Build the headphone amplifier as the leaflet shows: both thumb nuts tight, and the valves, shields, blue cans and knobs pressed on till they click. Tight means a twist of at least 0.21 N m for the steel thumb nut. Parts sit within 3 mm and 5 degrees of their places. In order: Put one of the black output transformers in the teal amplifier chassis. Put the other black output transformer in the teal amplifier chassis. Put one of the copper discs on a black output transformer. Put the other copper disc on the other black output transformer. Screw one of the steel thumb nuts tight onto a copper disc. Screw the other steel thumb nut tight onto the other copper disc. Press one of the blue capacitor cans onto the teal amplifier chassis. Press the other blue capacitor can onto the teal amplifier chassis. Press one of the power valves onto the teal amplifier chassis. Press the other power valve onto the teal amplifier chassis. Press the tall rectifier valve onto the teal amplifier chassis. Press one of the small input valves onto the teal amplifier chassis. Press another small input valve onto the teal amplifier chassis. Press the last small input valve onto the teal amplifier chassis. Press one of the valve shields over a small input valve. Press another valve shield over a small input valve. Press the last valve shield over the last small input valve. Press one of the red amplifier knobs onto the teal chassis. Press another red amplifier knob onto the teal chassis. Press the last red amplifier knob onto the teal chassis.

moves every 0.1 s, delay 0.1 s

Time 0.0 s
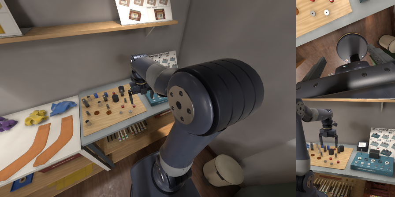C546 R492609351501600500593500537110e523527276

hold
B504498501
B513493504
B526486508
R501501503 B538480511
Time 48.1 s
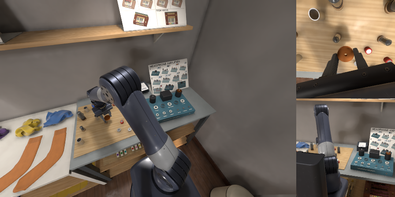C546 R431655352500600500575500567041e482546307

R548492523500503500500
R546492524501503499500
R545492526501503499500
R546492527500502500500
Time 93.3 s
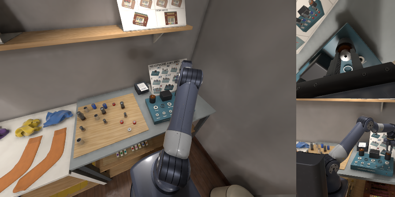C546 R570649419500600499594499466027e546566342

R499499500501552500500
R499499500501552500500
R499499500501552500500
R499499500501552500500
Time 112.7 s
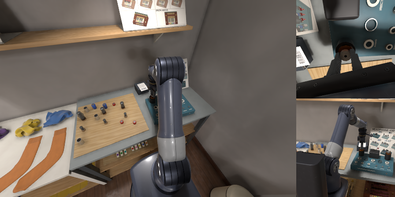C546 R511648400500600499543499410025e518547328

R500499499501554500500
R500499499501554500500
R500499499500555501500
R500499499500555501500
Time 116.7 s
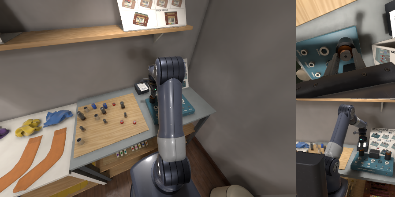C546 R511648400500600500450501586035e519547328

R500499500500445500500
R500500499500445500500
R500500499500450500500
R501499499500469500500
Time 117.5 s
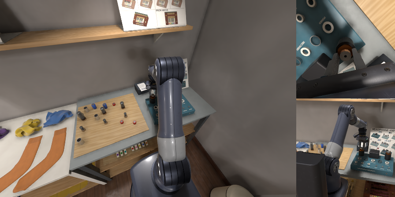C546 R511648401501600500401501514030e518547328

hold
hold
R500499499500504501500
R500499499500523501500
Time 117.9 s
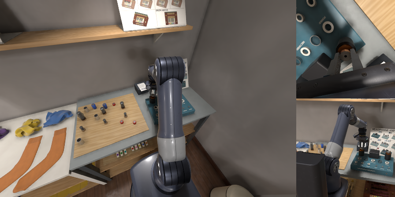C546 R511648401501600500401501514027e518547327

R500500499500543500500
R500500499500552500500
R500500499500555501500
R500500499500554501500
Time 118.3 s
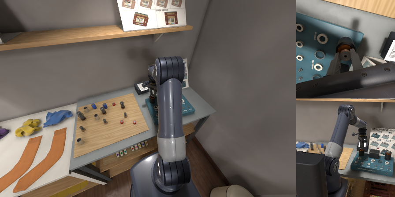C546 R511648401501600500437500578027e518547328

R500500499500554501500
R500500499500555500500
R500500499500555500500
R500500499500554501500
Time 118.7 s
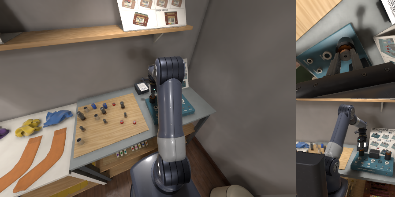C546 R511648401501600500514500599027e518547328

R500499499500554501500
R500499499500554500500
R500500499500554500500
R500500499500554500500
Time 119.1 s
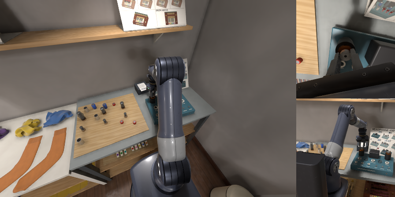C546 R511648401501600500576500565027e518547328

R500500499500554500500
R500500499500554501500
R500499499501555500500
R500499499500554500500
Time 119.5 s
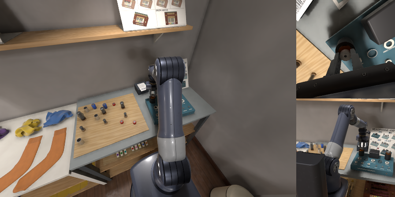C546 R511648401501600500598499478027e518547328

R500500499500554501500
R500500499500555501500
R500500499500555500500
R500499499500554500500
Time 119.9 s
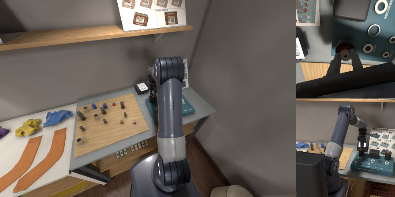C546 R511648401501600499551499414027e518547328

R500499499501554500500
R500499499500555500500
R500499499500554501500
R500499499501554501500
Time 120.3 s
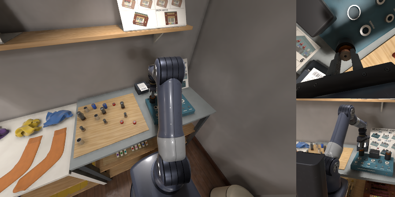C546 R511648400500600500472500404027e519547328

R500499499500555500500
R500499499500555500500
R500499499500550500500
R500499499500532500500
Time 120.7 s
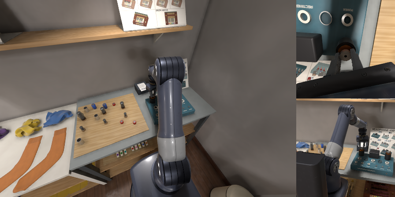C546 R511648400500600500411500454027e518547328

hold
hold
hold
R500499499500500500510
R500499499500500500508
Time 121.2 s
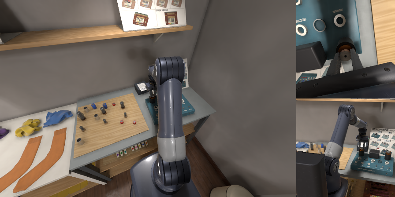C546 R511648400500600500407500463027e518547328

hold
hold
R501500500500488500500
R501500500500466500500
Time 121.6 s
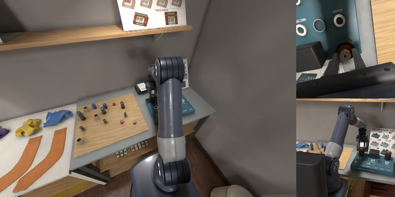C546 R511648401500600500408500461035e518547328

R500500499500451500500
R500499499500446500500
R500499499500446500500
R501499499500446500500
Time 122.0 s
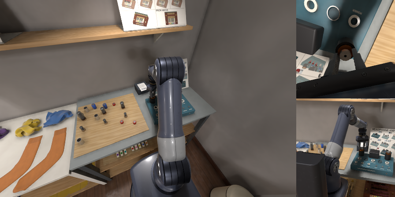C546 R511648401501600499457500410035e518547328

R501499499500445500500
R501499499500446500500
R500500499500446500500
R500500499500446500500
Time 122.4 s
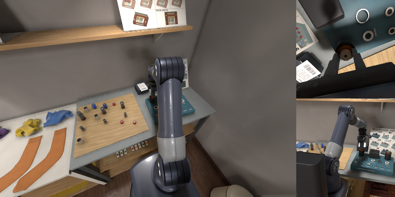C546 R511648401501600500527499404035e518547328

R500499499500446500500
R501499499500446500500
R501499499500446500500
R501499500500445500500
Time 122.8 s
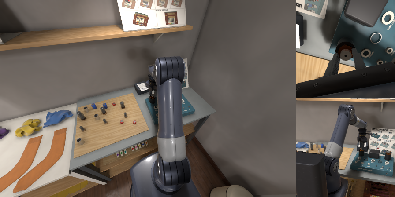C546 R511648400501600500593499464035e519547328

R500499500500446500500
R500500499500446500500
R500500499500446500500
R501499499500446500500
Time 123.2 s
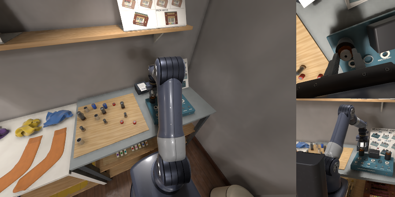C546 R511648401500600500590500544035e519547328

R501499499500446500500
R500499499500446500500
R500500499500446500500
R500500499501446500500
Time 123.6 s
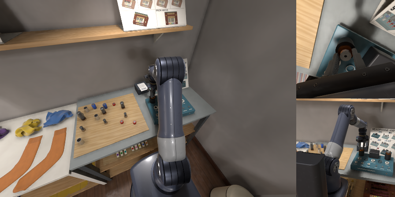C546 R511648401500600499529501596035e519547328

R501499499501446500500
R501499499500446499500
R501499500500446499500
R500499500500446500500
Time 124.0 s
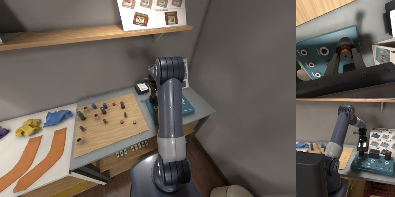C546 R511648401501600500449501586035e518547328

R500499499500446500500
R500500499500446500500
R500500499500458500500
R501500499500480500500
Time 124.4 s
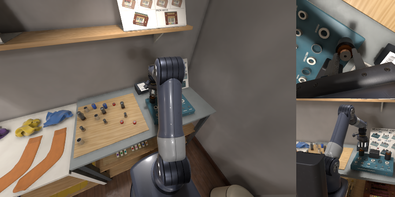C546 R511648401501600499403501524035e518547328

R501499499
hold
R500499499501500500483
hold
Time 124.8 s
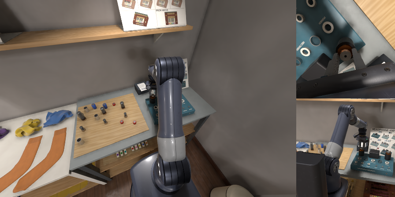C546 R511648401501600500401501514035e518547328

hold
hold
R500499500500513501500
R500499500500534501500
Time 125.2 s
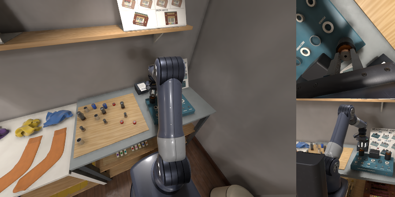C546 R511648400501600500401501516027e518547328

R500499500500549500500
R500499500500554500500
R500499499500554501500
R500499499500554501500
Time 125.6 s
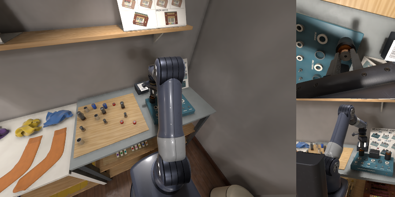C546 R511648401501600500429501571027e518547328

R500499499500555500500
R500499499500554500500
R500499499500554500500
R500499499500554500500
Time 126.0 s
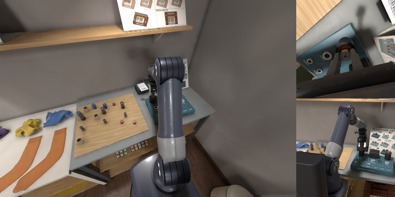C546 R511648400501600500514500599027e518547328

R500499499500554500500
R500499499500554500500
R500499499501554500500
R500499499501554500500
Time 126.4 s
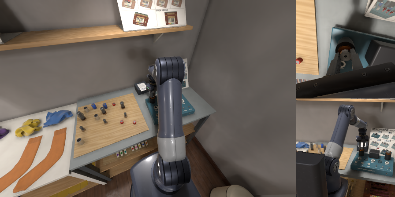C546 R511648401501600499582500557027e518547328

R500499499500554500500
R500499499500554501500
R500499499500555501500
R500499499500555500500
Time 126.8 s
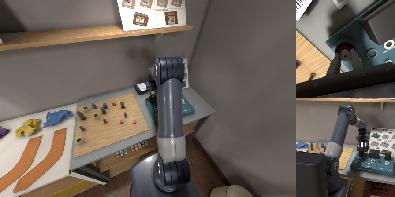C546 R511648401501600500598499479027e518547328

R500499499500554500500
R500499499500554501500
R500499499500554501500
R500499499500554500500
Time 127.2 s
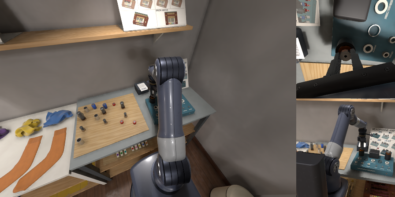C546 R511648401500600500559499419027e518547328

R500499499500555500500
R500499499500555500500
R500499499500554500500
R500499499500554500500
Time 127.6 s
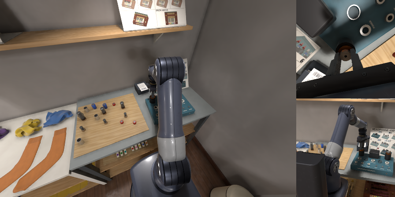C546 R511648401500600499471500404027e518547328

R500499499500554500500
R500499499500554500500
R500499500501542500500
R500499500501520500500
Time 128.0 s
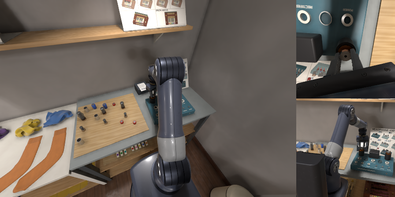C546 R511648400500600499411500454027e519547328

R500499500500505500500
hold
hold
R500499500501500500510
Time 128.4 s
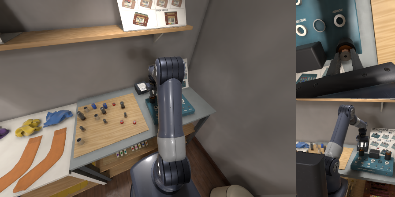C546 R511648401500600499407500463027e518547328

R500499500501500500508
R500499499500499500500
hold
R501500499500488500500
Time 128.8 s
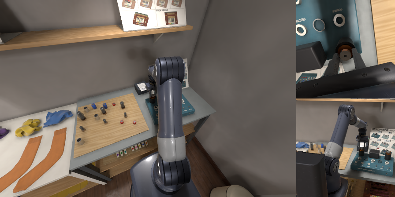C546 R511648401500600500407500463035e519547328

R501500499500466500500
R500500499500451500500
R500499499500446500500
R500499499500446500500
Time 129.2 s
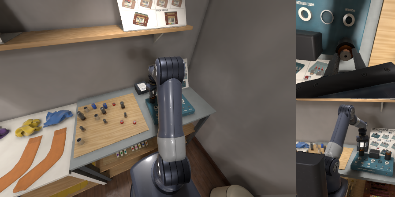C546 R511648401500600500440500420035e518547328

R501499500500446500500
R501499500500446500500
R501499499500445500500
R500500499500446500500
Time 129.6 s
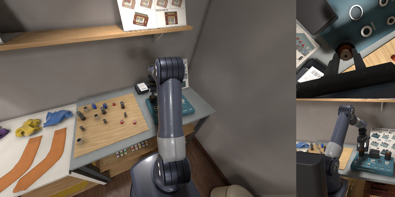C546 R511648401500600500517499402035e518547328

R500500499500446500500
R500499499500446500500
R501499499500446500500
R501499499500446500500
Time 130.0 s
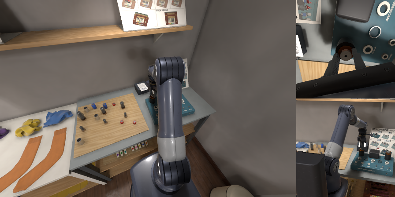C546 R511648401500600500584499446035e518547328

R501500499500446500500
R500499499500446500500
R500499499500446500500
R500499499500446500500
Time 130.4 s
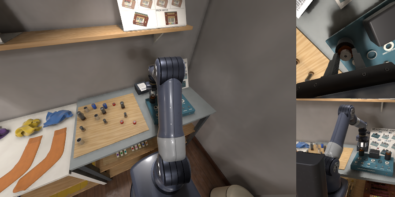C546 R511648401500600500597500525035e518547328

R501500499500446500500
R501500500500445500500
R501499500500445500500
R500499499501446500500
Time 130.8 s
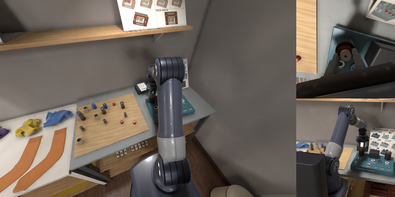C546 R511648401500600499547500588035e519547328

R500499499501446500500
R500499499500446500500
R501499499500446500500
R501500499500446500500
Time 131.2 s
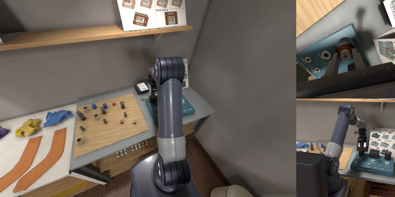C546 R511648401500600500468500595035e519547328

R501500499500446499500
R500499499501446500500
R500499499501446500500
R501499499500458500500
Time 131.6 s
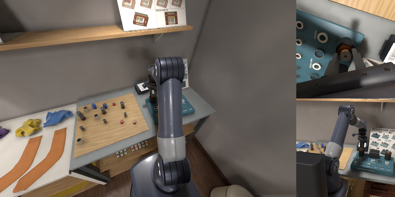C546 R511648400500600500409500541035e519547328

R500499500500480500500
R500499500500495500500
hold
R501500499500500500483
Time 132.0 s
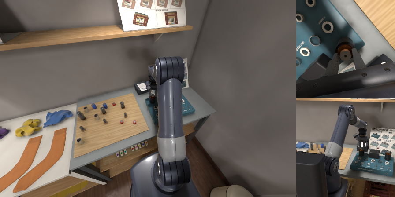C546 R511648401500600500401500514035e519547328

hold
hold
hold
hold
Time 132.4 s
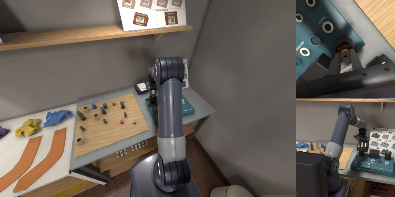C546 R511648401500600500401500514025e519547328

hold
R500499499500513500490
R500499499500535500500
R500499499500549500500
R500499499500553500500
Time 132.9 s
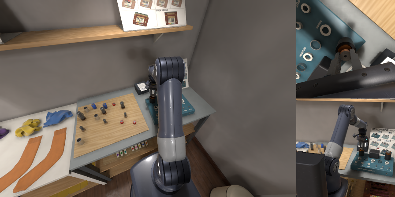C546 R511648401500600500411500547025e518547328

R500499499500554500500
R500499499500554500500
R500499499500555500500
R500499499500555500500
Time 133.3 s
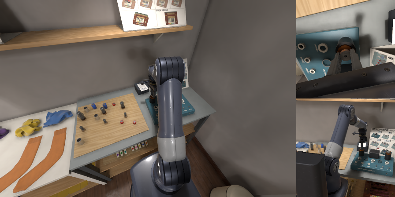C546 R511648401501600500473501596025e518547328

R500499499500554500500
R500499499500554500500
R500499499500554500500
R500499499500555500500
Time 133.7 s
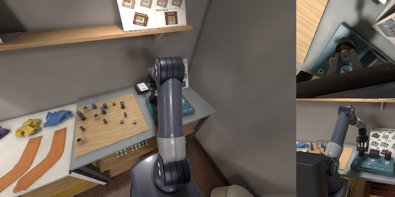C546 R511648400501600499552500585025e518547328

R500499499501555500500
R500499499501554500500
R500499499500554500500
R500499500500554500500
